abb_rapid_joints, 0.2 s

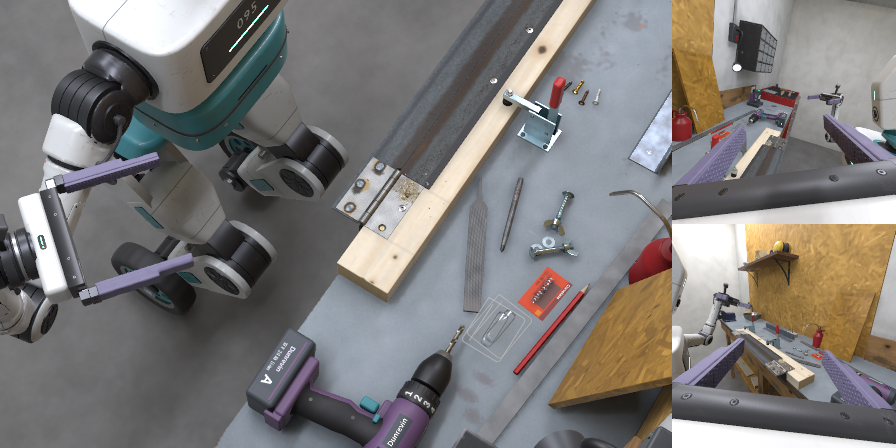R joints 13 56 66 115 -49 94 -3, 292 -349 247, 58 81 -7, 80 -58 -13, 128. L joints 56 51 7 97 -49 88 -2, 401 241 282, 18 -98 -7, -91 -19 37, 128. Torso joints 199. Camera 811 -697 1450, -25 34 -91, 83 56 -2
T_ROB_R: MoveAbsJ [13.4,56.5,65.6,115.2,-48.9,93.7,-3.1], vmax, fine, tool0;
T_ROB_R: g_MoveTo 128.0;
T_ROB_L: MoveAbsJ [55.9,51.4,6.8,96.9,-49.2,88.3,-2.4], vmax, fine, tool0;
T_ROB_L: g_MoveTo 128.0;
Set_torso [198.8];

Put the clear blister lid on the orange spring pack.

! wait
